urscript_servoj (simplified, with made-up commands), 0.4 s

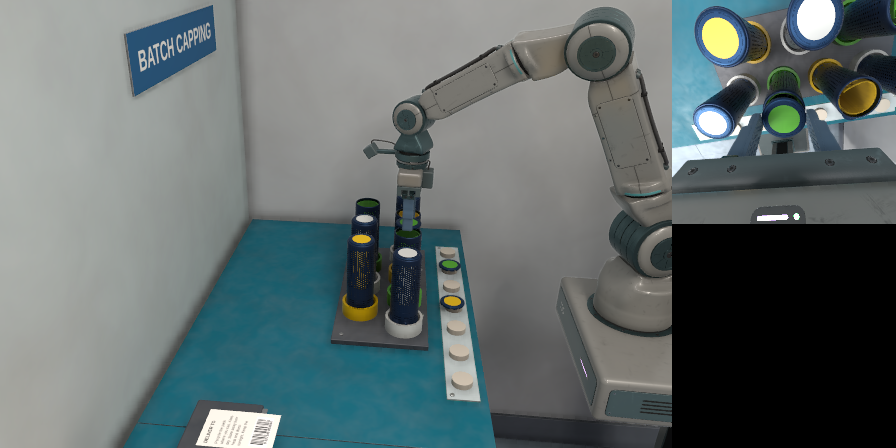R joints -13 20 -32 107 12 57 -21, 505 -106 220, -1 0 -100, -6 -100 0, 53. Torso joints 488. Base. Camera 500 1059 756, 12 -89 -43, -99 -14 0
servoj([-0.2191, 0.3429, -0.5506, 1.8695, 0.2104, 0.9934, -0.3591])
rq_move(132)
set_torso([0.488])
set_base([0.000, 0.000, 0.0000])

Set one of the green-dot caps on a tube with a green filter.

servoj([-0.2356, 0.3736, -0.5737, 1.8950, 0.2449, 0.9488, -0.3885])
rq_move(146)
set_base([0.000, 0.000, 0.0004])
